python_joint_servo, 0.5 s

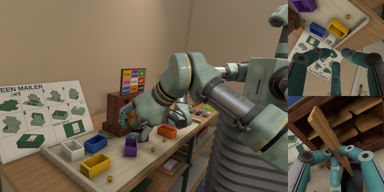R joints 89 -10 -130 90 85 -138 -21, 593 -8 137, 88 -41 -22, -40 -42 -82, 2, tips 0 -8 145, 10 7 146, -6 1 145. L joints 43 71 -24 111 108 -88 6, 521 382 240, 55 -31 -77, -45 67 -59, 24, tips 0 20 147, 17 -10 147, -17 -10 147. Torso joints 373. Base. Camera 388 837 456, 22 -95 -24, -97 -24 9
right.servo_j([1.548, -0.183, -2.271, 1.575, 1.492, -2.412, -0.358])
right.gripper.move(0.002)
right.move_thumb(0.000, -0.008, 0.145)
right.move_index(0.010, 0.007, 0.146)
right.move_middle(-0.006, 0.001, 0.145)
left.servo_j([0.748, 1.231, -0.426, 1.941, 1.880, -1.540, 0.103])
left.gripper.move(0.024)
left.move_thumb(0.000, 0.020, 0.147)
left.move_index(0.017, -0.010, 0.147)
left.move_middle(-0.017, -0.010, 0.147)
torso.move(0.373)
base.move(0.000, 0.000, 0.000)

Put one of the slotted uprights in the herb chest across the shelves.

right.servo_j([1.504, -0.090, -2.203, 1.452, 1.223, -2.211, -0.643])
right.gripper.move(0.000)
right.move_thumb(0.000, -0.005, 0.144)
right.move_index(0.005, 0.004, 0.144)
right.move_middle(-0.002, -0.001, 0.142)
left.servo_j([0.748, 1.232, -0.425, 1.941, 1.883, -1.540, 0.102])
left.gripper.move(0.023)
left.move_thumb(0.000, 0.020, 0.146)
